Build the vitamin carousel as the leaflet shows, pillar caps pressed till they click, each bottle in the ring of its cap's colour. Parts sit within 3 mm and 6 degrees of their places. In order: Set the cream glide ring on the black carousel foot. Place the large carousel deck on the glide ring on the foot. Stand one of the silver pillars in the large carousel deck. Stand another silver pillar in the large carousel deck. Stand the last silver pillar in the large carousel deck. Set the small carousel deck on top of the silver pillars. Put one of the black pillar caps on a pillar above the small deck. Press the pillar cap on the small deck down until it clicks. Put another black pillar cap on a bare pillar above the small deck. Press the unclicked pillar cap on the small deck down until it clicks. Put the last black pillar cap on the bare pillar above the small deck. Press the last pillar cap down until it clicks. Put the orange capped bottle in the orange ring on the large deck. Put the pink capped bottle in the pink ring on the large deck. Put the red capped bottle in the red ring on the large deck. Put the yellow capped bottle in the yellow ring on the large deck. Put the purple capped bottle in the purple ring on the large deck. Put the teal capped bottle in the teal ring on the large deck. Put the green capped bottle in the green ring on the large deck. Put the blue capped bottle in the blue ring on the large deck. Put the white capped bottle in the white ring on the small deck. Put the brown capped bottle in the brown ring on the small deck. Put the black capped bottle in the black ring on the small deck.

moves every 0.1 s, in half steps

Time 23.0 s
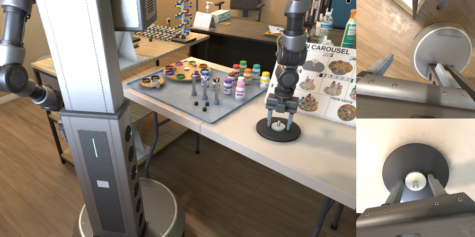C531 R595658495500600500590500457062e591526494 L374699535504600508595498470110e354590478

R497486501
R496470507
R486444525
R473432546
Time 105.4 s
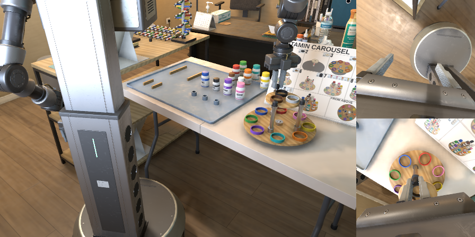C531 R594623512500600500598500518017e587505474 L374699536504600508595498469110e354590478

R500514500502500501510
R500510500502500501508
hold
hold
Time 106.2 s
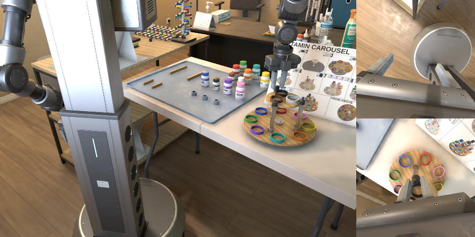C531 R594623512500600501598500518025e587505474 L374699536504600508595499469110e354590478

R499478502
R499484502
hold
hold
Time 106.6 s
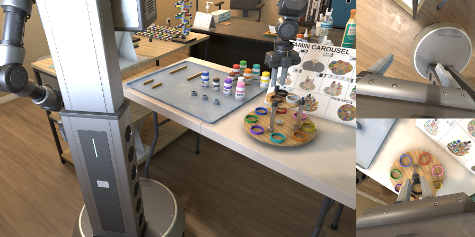C531 R594621512500600501598500518025e586504473 L374699535504600508595498470110e354590478

R500502500500500500475
hold
R498500499
hold
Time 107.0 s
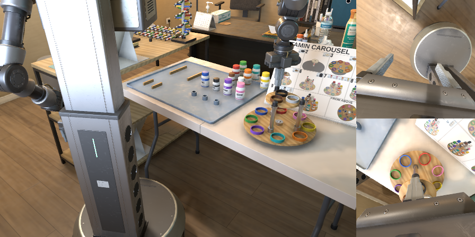C531 R594621512500600501598500518000e586504473 L374699535504600508595498470110e354590478

hold
R500504500
R500508500
R500514500
R500514500
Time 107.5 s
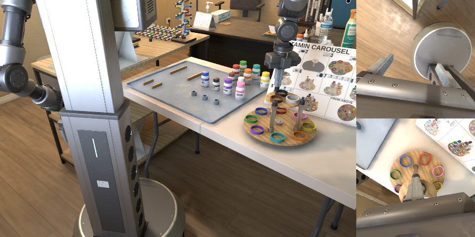C531 R594622512500600501598500518000e587504473 L374699535504600508595498470110e354590478

R501518498
R501522498
R501526496
R502530494
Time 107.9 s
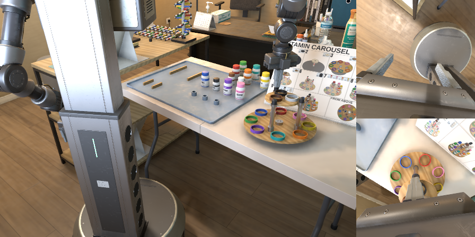C531 R593623513500600502598499518000e587505474 L374699536504600508595498470110e354590479

R502534492
R503536490
R505538491
hold
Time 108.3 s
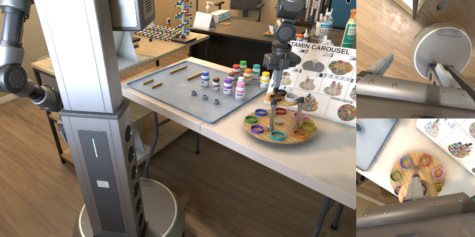C531 R593623514501600502598499518000e587505475 L373700536505600508595498470110e354590479

hold
R504536489
R504536489
R504532489
R504524489
R504510489
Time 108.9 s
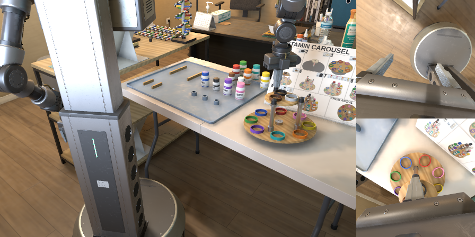C531 R593623514501600502598499518000e587505474 L374700536504600507595498470110e354590478

R504494489
R502484501
R499480525499502502500
R495484557500506500500
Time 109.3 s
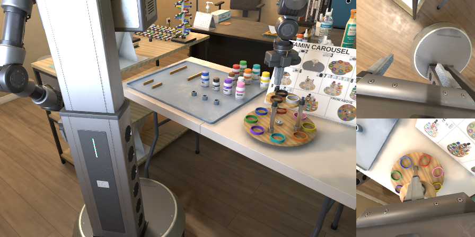C531 R594620515499600501598500517000e587504473 L374699535504600508595499469110e354590478

R491492587500510500500
R491502608500512500500
R493508617500514500500
R492512619500514500540
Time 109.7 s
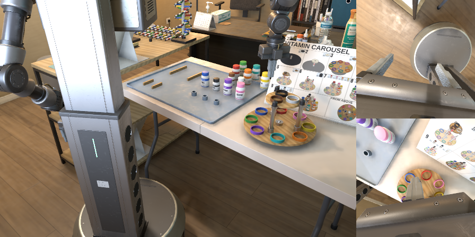C531 R592620535500600501600500509000e590510485 L374699536504600508595499469110e354590478

R491512617500514500540
R490514618498514499540
R490518618498514499540
R492522619500514500528e499542611
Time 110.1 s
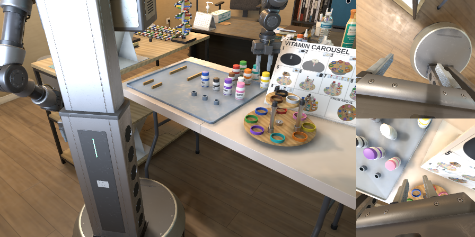C531 R590623557499600500600501500044e592520503 L374699535504600508595498470110e354590478

R491524617500514500500
R493524615501514498500
R489528614501514498500
R489528614501514498500
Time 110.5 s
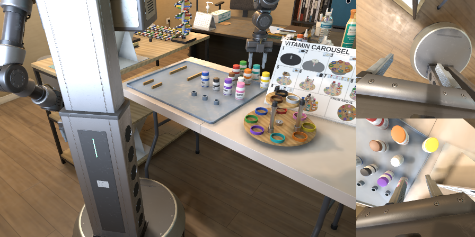C531 R588628579499600500600501490050e590527524 L374699535504600508595498469110e354590478

R491530615500514500500
R493532609500514500500
R494532601501512498500
R493526582501510498500
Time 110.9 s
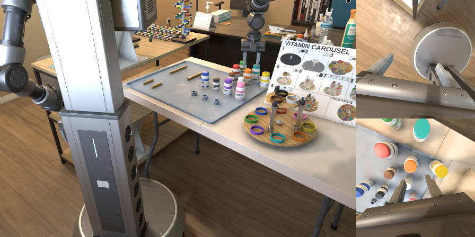C531 R587634600499600500598501482050e582535544 L374699536504600508595499470110e354590478

R495518555501506498500
R497512530
hold
hold
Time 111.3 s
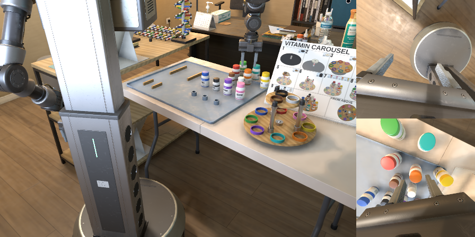C531 R586636605500600500598500480050e576537553 L374699535504600508595498469110e354590478

hold
hold
R500508500
R500516500500502500500
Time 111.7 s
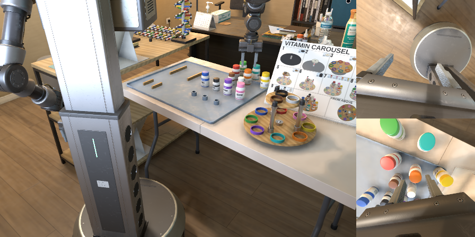C531 R586637605500600500598500480050e576537553 L374699535504600508595498470110e354590478

R500532500
R500538500
R498536499
R499524502
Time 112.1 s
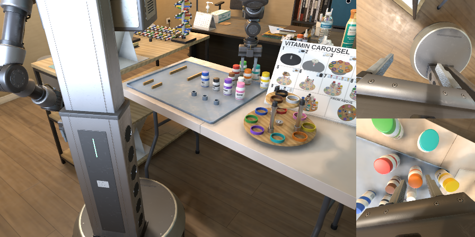C531 R586643605500600500598500479050e574541554 L374699536504600508595498470110e354590478

R498512499
hold
R500500500
R500500500500500500478
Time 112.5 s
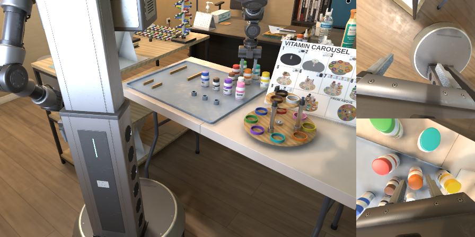C531 R586644605500600500598500479050e573542555 L374699535504600508595498470110e354590478

hold
R500500500
hold
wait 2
R500498500500500500492
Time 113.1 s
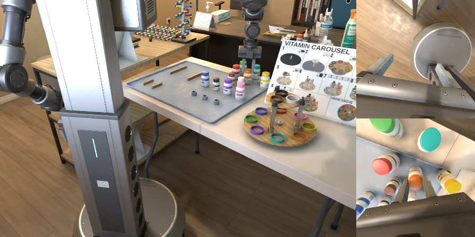C531 R586644605500600500598500479034e573542555 L374699536504600508595498470110e354590478

R501486498
R502470494500500500504
R501446475500502500500
R502430453500504500500
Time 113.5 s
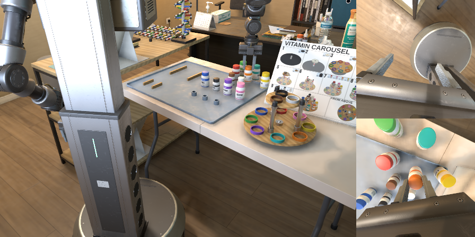C531 R586638603500600500598500478034e576539552 L374699536504600507595498470110e354590478

R505424424500506500500
R505430403500506500500
R506440389499506502500
R507448385499506502500
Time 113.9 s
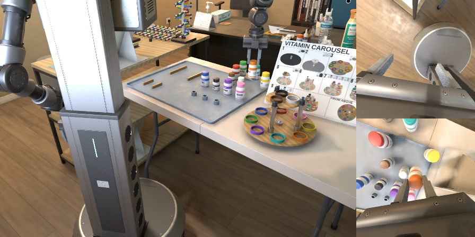C531 R587625585500600501597500475034e587530533 L374699535504600508595499469110e354590478

R509452383499506502500
R509454383499506502500
R509454383499506502500
R510456382499506502500
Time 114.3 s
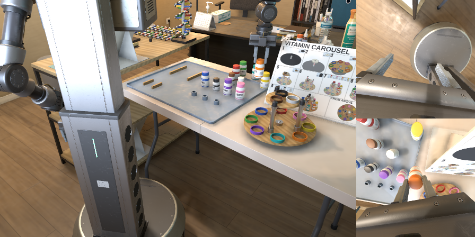C531 R590616563500600501596500471034e592522510 L374699536504600508595499470110e354590478

R510458382498506499500
R512458382498506499500
R513460385500506500500
R514462381499506502500e478452390
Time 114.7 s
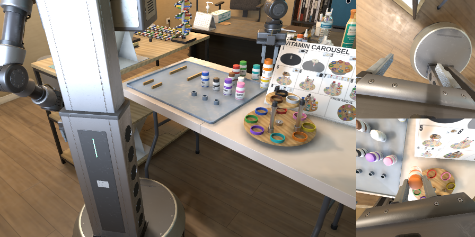C531 R592608540500600501594500467034e591512489 L374699536504600508595498470110e354590478

R514464381499506502500e470456390
R516466381499508502500
R519468380500508500500
R519470380500506500500
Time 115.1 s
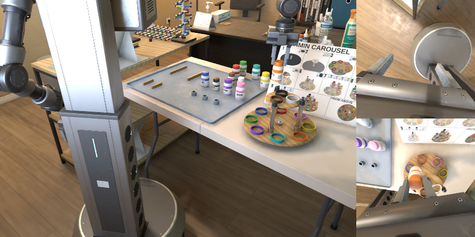C531 R596602518500600501593501463034e585503469 L374699535504600508595499470110e354590479

R519472378500506500500e447456410
R521474379500506500500e443464413
R523480379498506499500e444468424
R525486380498506499500e447472435
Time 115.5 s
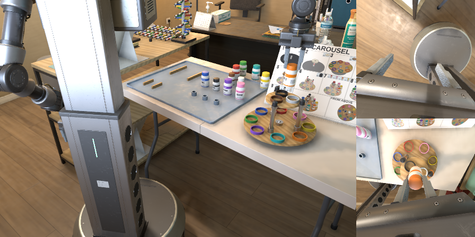C531 R600598495500600500591500459034e574495452 L374699535504600508595498470110e354590479

R525500380498506499500e452482445
R523516386500506500500
R519550399500506500500
R516580423500506500500
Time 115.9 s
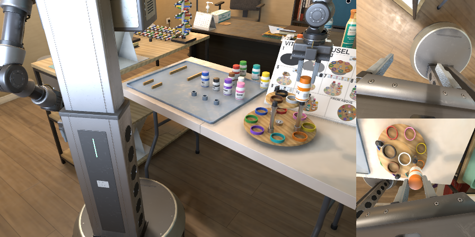C531 R604603474499600501590501456034e567494443 L374699535504600508595498470110e354590478

R510604455e513562500
R506616481e525574514
R501616498e527578521
R497604501
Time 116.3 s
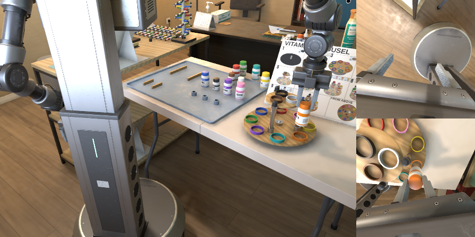C531 R605625470499600500589501455034e571507445 L374699535504600508595499470110e354590479

R497578501
R498548499
R500522500
hold
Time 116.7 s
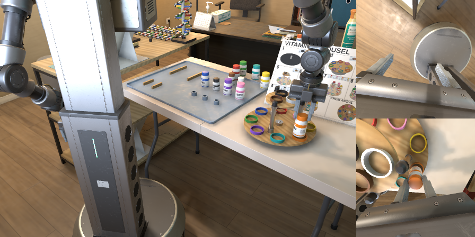C531 R605634470500600500589500455034e574514449 L374699535504600508595499469110e354590478

R498500499
hold
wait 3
R504500501
R506502500
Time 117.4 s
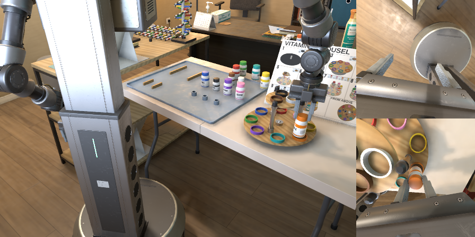C531 R605634470500600500589500455034e574515449 L374699536504600508595499470110e354590478

R508504502
R508506502501500498500
R505508504
R502510501
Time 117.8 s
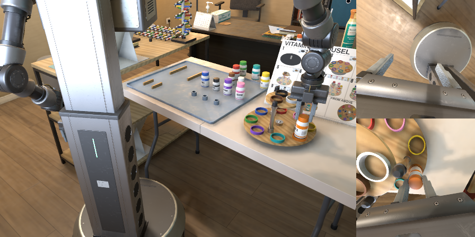C531 R607636470500600501589500455034e574516450 L374699536504600508595499470110e354590478

R500512500
R500512500500500500512
R500510500
hold
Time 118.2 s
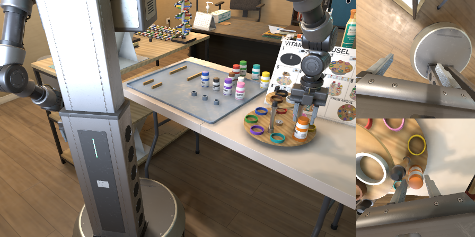C531 R607638470500600501589500455046e575517451 L374699535504600508595499470110e354590478

hold
hold
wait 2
R500486500
R497470501500502500500
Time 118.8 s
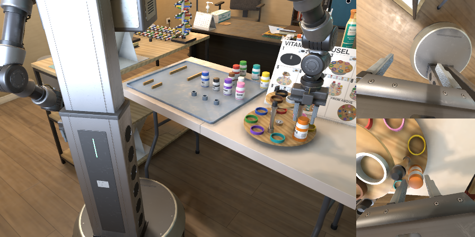C531 R607637470500600501589500455046e575517451 L374699535504600508595499470110e354590478

R496440507500510500500e486464477
R491418516500518500500e477452472
R480408536500528500500e479452474 Le499498502
R469414557500536500500e486460485
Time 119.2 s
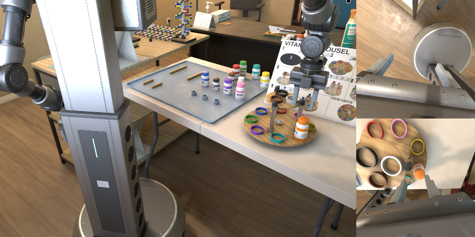C531 R604622475501600501582500443046e571509446 L374699535504600508595498469110e354590479

R457442583500540500500e498484499
R450472600500542500504e514504517
R447500609499542502500e530522537
R448510612499542502500e539528550
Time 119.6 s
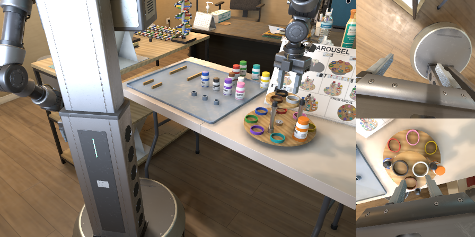C531 R595617493501600500564500423050e573508448 L374699535504600508595498470110e354590479

R448516612500540500500
R450520612500540500500
R452522613500540500500
R454524613500542500500
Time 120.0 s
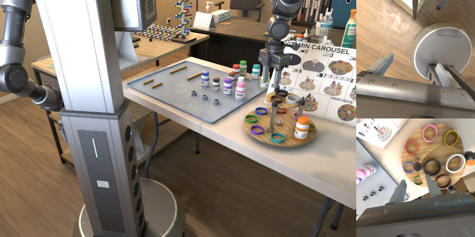C531 R585620514501600500542499409050e582513463 L374699535504600508595498470110e354590478

R458526613502542501500
R461526611502542501500
R465530613500542500500
R463532612499542502500
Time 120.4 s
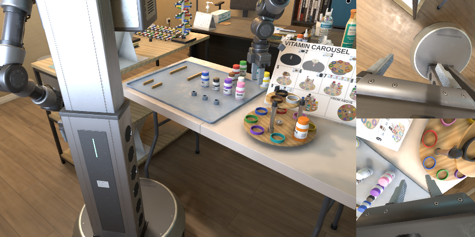C531 R578626535501600500516500401050e591516487 L374699535504600508595499469110e354590478

R467536613500540500500
R469536612502540501500
R471536604500538500500
R474534595500536500500
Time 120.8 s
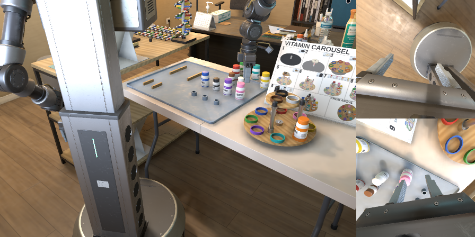C531 R572633556500600500490500401050e592520513 L374699536504600508595499469110e354590478

R482528572500526500500
R488518544502516501500
R496508520502508501500
hold
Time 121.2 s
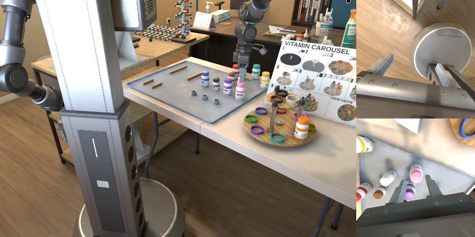C531 R570636564500600500479500402050e590524524 L374699536504600508595498469110e354590478

hold
hold
R498500499
R498504499
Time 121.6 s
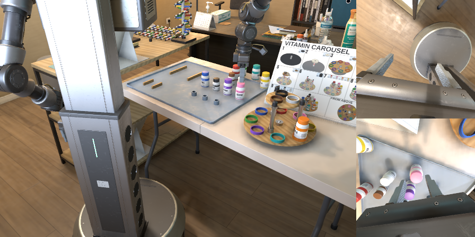C531 R570636564500600500479500402050e590524524 L374699536504600508595498470110e354590478

R498512499
R498522499
R498534499
R498536499
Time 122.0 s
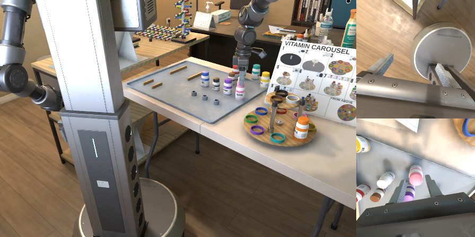C531 R569641564500600500479500402050e590526526 L374699536504600508595498470110e354590478

R498530499
R500516500
hold
hold
R498500499
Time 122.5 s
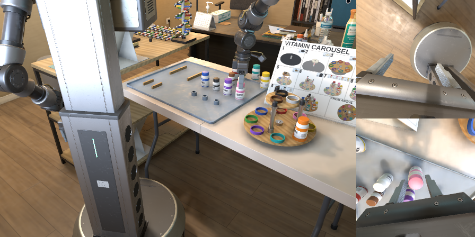C531 R569644564500600500479500402050e589528527 L374699535504600508595498470110e354590478

R498500499500500500479
hold
R500500500
hold
hold
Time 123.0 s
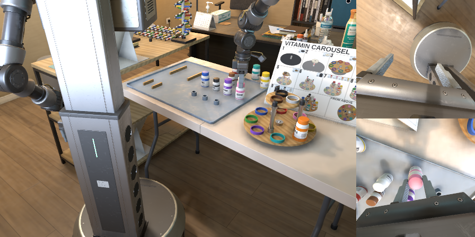C531 R569644564500600500479500402034e589528527 L374699535504600508595498470110e354590478

hold
R503494499
R504482495500500500493e504484493
R517470485
R538458466
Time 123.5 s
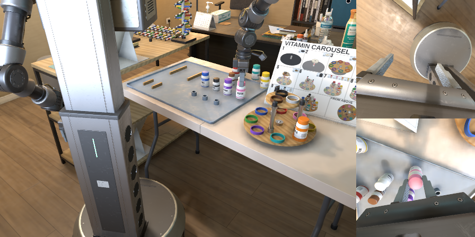C531 R570642563500600500479500402034e590526526 L374699536504600508595499470110e354590478

R561458446
R574462431
R581472421
R584480419
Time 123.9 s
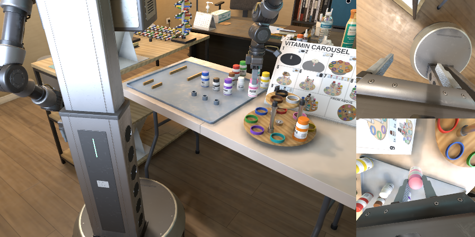C531 R583635551500600500479500402033e592520509 L374699535504600508595499469110e354590478

R585484418
R581486414
R576486411
R574490406
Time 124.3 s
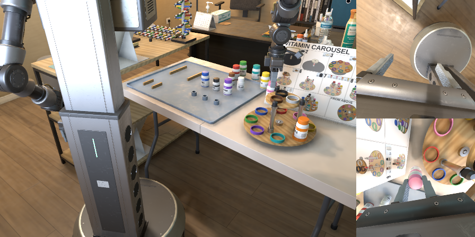C531 R599632535500600500479500402033e592517493 L374699536504600508595498470110e354590478

R570492403
R567494399499500497500
R562498404e488492452
R556504409e490496463
